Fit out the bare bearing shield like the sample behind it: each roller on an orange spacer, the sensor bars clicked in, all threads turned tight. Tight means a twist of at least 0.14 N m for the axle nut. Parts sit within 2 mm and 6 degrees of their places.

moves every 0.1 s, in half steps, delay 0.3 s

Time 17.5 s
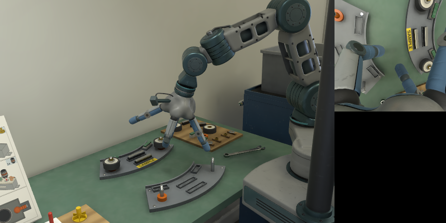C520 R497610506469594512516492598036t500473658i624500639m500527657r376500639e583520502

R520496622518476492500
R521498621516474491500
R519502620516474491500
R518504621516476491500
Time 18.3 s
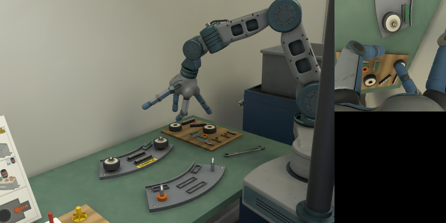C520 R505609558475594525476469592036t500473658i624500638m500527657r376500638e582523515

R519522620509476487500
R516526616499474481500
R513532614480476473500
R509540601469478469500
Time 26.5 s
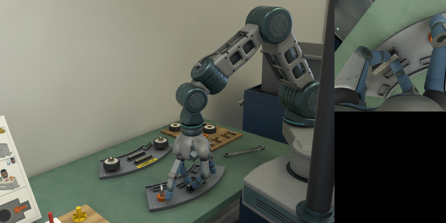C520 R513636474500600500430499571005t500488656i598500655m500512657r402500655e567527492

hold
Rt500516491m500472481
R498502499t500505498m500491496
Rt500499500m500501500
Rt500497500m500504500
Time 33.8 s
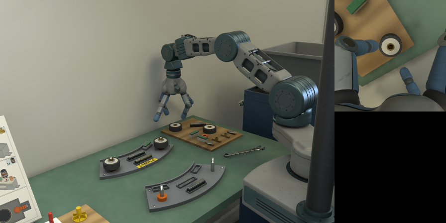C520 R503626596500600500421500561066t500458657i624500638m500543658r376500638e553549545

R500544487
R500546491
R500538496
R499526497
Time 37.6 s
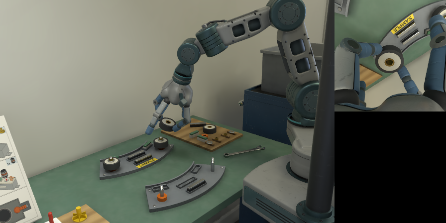C520 R496608518470594516426467559049t500466657i597500656m500534657r402500655e581520504

R487512381488498500500e482508474
R489518382488496500500
R491522388489498494500
R487528395488498484500
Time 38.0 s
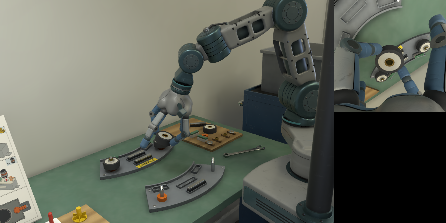C520 R493610493469595509426470561049t500466657i597500656m500534657r402500655e578520499

R488534409489498474500
R489536432494498465500
R492536452497500464500
R495534472496500473500
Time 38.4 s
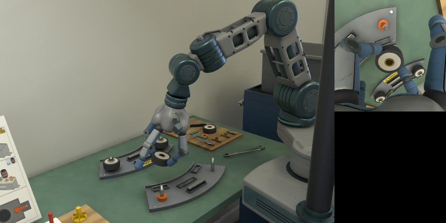C520 R491616470479598502423483561049t500466657i597500656m500534657r402500655e567523492

R498526487497500485500
R499514497499500493500
hold
hold
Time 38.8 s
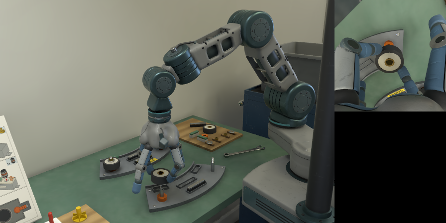C520 R490623463499600500421499562049t500466657i597500656m500534657r402500655e552529488

R502498501499500502500
hold
R500500500
R499502502
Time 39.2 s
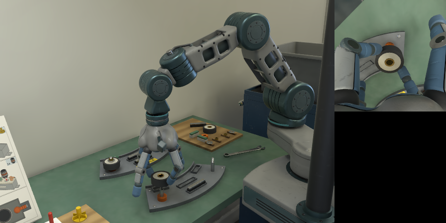C520 R490623463500600500421500562049t500466657i597500656m500534657r402500655e551529488

R499504502
R501506503
R502508501
R500510500
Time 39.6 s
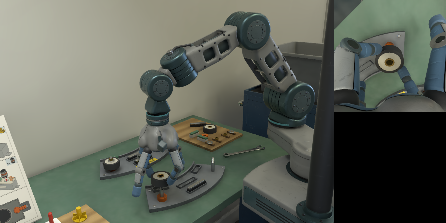C520 R490624463500600500421500562049t500466657i597500656m500534657r402500655e551529488

R500512500
R500512500
R500510500
R500510500
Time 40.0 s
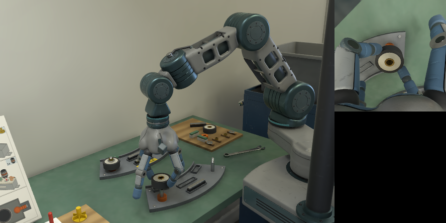C520 R490626463500600500421500562049t500466657i597500656m500534657r402500655e551530488

R500512500
R502512501
R502510501
R500510500
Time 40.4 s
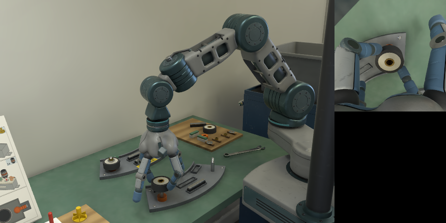C520 R490628463500600500421500562049t500466657i597500656m500534657r402500655e550531488

R500512500
R500512500
R500512500
R500510500
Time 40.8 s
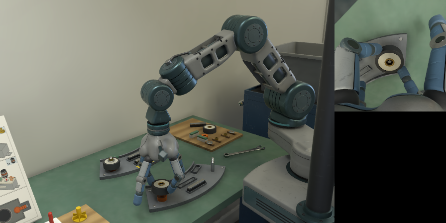C520 R490631463500600500421500562049t500466656i597500656m500534657r402500655e549532488

R500510500
R500512500
R500512500
R500508500
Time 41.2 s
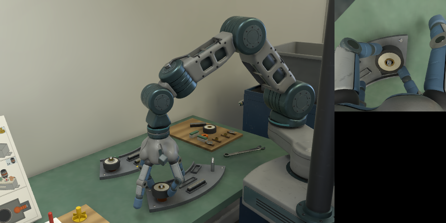C520 R490633463500600500421500562049t500466656i597500656m500534657r402500655e548532487

hold
hold
Rt500510497m500483493
R500500500t500502500m500496499
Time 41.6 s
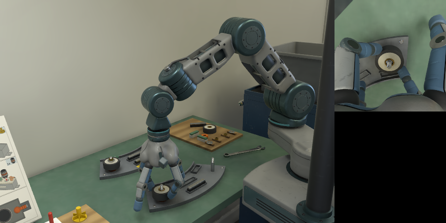C520 R490634463500600500421500562050t500465657i597500656m500534657r402500655e548533487

Rt500498500m500502500
Rt500497500m500503500
Rt500494500i503500498m500507500r497500498
Rt500493500i515500492m500508500r487500493
Rt500496500i517500489m500505500r480500488
Ri515500491r482500489
R500490500i512500491
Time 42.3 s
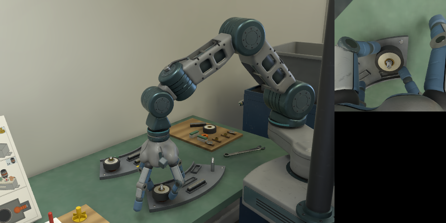C520 R490635463500600500421500562062t500459657i601500654m500540657r399500653e548533487

R500470500i511500492r492500494
R503446511501496507500r494500495
R510426528503490520500i505500496r495500496
R517424544503484531500
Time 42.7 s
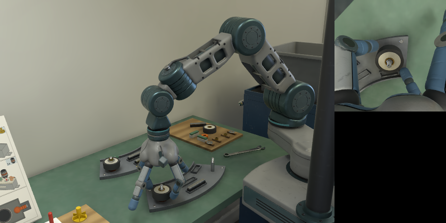C520 R490632463500600500421500562066t500458657i619500643m500542657r381500642e549532487

R522442555508480539500
R523458572513474534500i501500499
R525464591518468521500
R527468608523464508500
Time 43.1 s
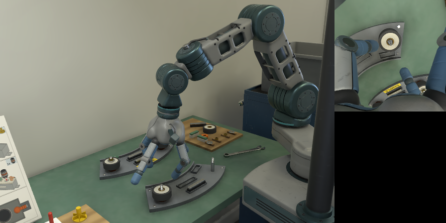C520 R492618472479598501417482553066t500458657i623500639m500542657r376500638e567523493

R528474616526462498500
R530482617524460493500
R531488619524462490500
R531492619524462490500
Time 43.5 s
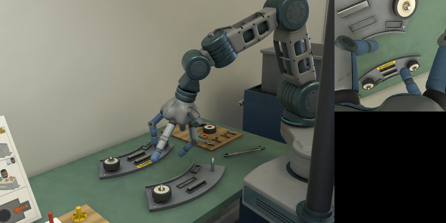C520 R498611493469595509409467526066t500458657i624500638m500542657r376500638e582519500

R530496617525460488500
R531500619523460487500
R531504619521460486500
R531508619521460486500
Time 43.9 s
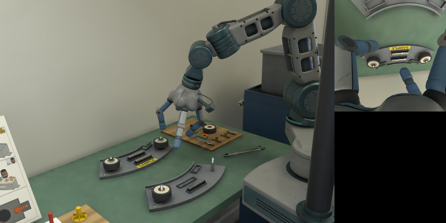C520 R504609519472595516404472493066t500458657i624500638m500542657r376500638e588518504

R530514617521460486500
R529520614519462485500
R528526611514462483500e484518534
R522530601503466479500e470528547
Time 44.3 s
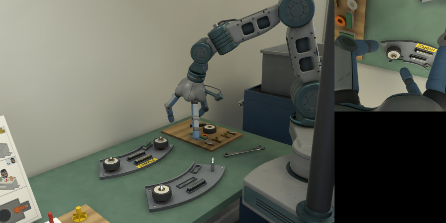C520 R511610544475594522409485461066t500458657i624500638m500542657r376500638e589518509

R519532586489472474500
R515536569479476472500
R509542555472480471500
R508542541476486478500
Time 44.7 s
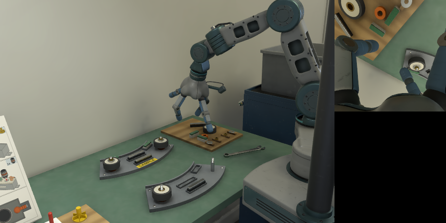C520 R517617565485597518420499440066t500458657i624500638m500542657r376500638e582524519

R504538523486492488500
R502526508496498495500
hold
hold
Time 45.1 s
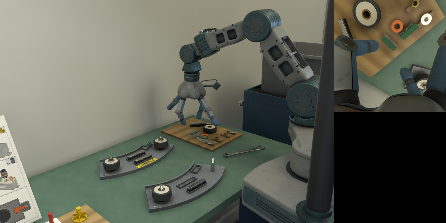C520 R519625574500600500428500431066t500458657i624500638m500542657r376500638e571532531

hold
hold
R505510498t500504501m500495500
R510520499
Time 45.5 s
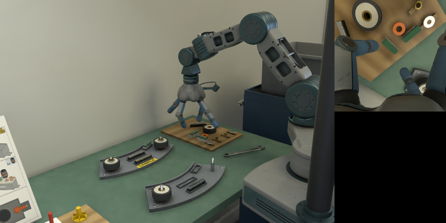C520 R519627574500600500428500431066t500458657i624500638m500542657r376500638e570533532

R514526499t500504500m500495500
R513526500t500503499m500496499
R507528499t500508498i498500502m500488497r502500502
R503530499t500503499i499500500m500496499r501500500
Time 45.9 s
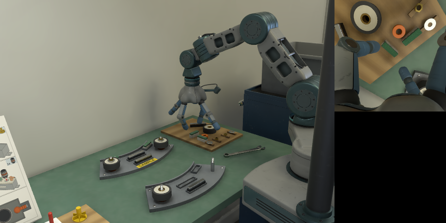C520 R521630574500600500428501431058t500462658i624500638m500538657r376500638e571533532

R500528500t500507498i497500502m500490497r503500502
R500522500t500497501i501500499m500505502r499500499
Rm500506502
Rt500495502m500508503
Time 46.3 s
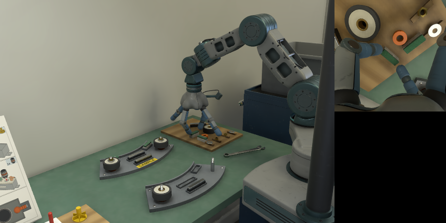C520 R522636574500600500428500431044t500467656i623500640m500531656r377500639e570535533

R500500500m500504501
Rm500501500
hold
Rt500505500m500494500
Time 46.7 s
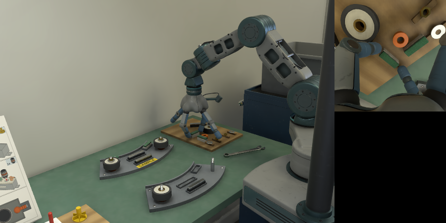C520 R522638574500600500428500431054t500464658i624500638m500537658r376500638e570536534

Rm500495500
Rt500506500m500495500
Rt500506500m500495500
Rt500506500m500495500
Rt500501499m500499499
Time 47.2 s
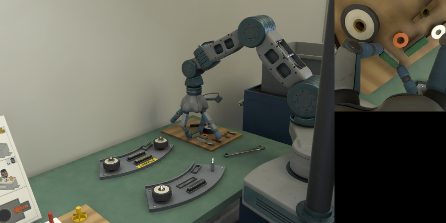C520 R522638574500600500428500431045t500468658i624500638m500532658r376500638e570536534

Rt500507496i497500502m500488495r503500502
Rt500513494i494500506m500478490r506500506
Rt500518492i493500506m500472486r507500506
Ri493500505r507500505
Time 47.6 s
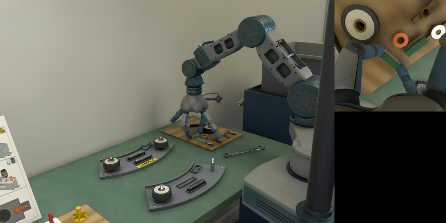C520 R522638574500600500428500431040t500471657i623500639m500530658r377500639e570536534

R500488500i493500505r507500505
R500466500i493500505r507500505
R498438492503500504500i493500505r507500505
R494414478510502510500i493500505r507500505
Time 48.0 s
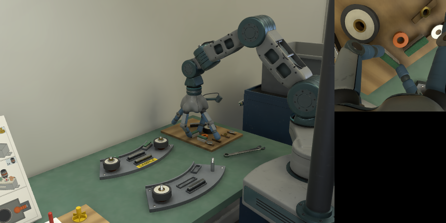C520 R522637574500600500428500431038t500472657i615500645m500529657r385500645e570535533

R491412459523504520500i493500504r507500504
R487430440536506531500i493500504r507500504
R480448423533508532500i493500504r507500504
R473456408515510522500i493500504r507500504
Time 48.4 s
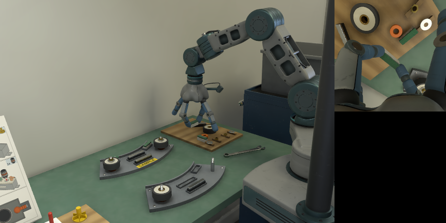C520 R520621569493599509426501432038t500472657i607500651m500529657r393500651e578527524

R463464396500510513500
R459472387491510509500
R460480380489510508500
R460484378487510507500
